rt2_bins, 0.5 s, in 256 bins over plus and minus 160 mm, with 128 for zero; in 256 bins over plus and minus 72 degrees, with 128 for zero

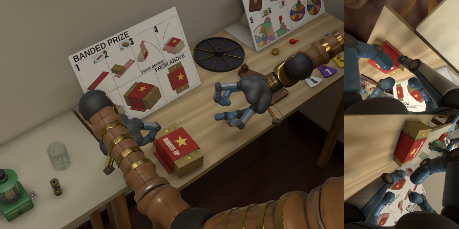R 641 -143 114, 51 64 -57, 51 31 80, 15, tips 0 0 178, 34 0 132, 0 35 132, -35 0 132. L 735 128 107, -10 -32 -94, 28 90 -34, 14, tips 0 -1 178, 34 0 132, 0 -34 132, -34 0 132. Camera 136 650 1157, 44 -50 -74, -76 -65 -2

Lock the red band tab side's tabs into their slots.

1 128 128 128 128 128 128 234 128 128 128 128 128 128 128 128 128 128 128 128 128 128 128 128 128 128 237 128 128 128 128 128 128 128 128 128 128 128 128
